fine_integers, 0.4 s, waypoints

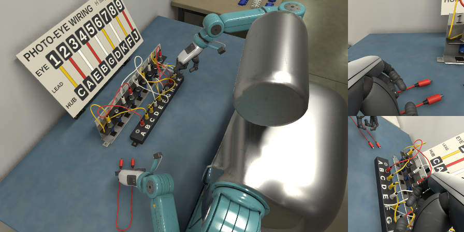R 392 -315 192, 3 -1 -100, 68 73 1, 14, tips 18 27 107, 17 67 108, 6 44 74. L 414 114 46, 29 -49 -82, -86 -52 0, 14, tips 17 -26 106, 18 -67 108, 6 -43 74. Base. Camera 101 389 909, 27 -54 -80, -90 -44 0
39166,-31470,19172,11405,28955,-16,1393,1756,2661,10660,1747,6739,10770,606,4369,7421,41378,11445,4612,23887,-13496,7471,1406,1744,-2616,10644,1769,-6708,10756,633,-4336,7394,0,0,0

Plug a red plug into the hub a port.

38853,-31882,19319,11786,29071,70,1398,1748,2699,10655,1759,6679,10762,602,4370,7433,41415,11517,4623,23797,-13722,7392,1410,1738,-2689,10644,1759,-6659,10733,634,-4337,7404,-48,-49,-2
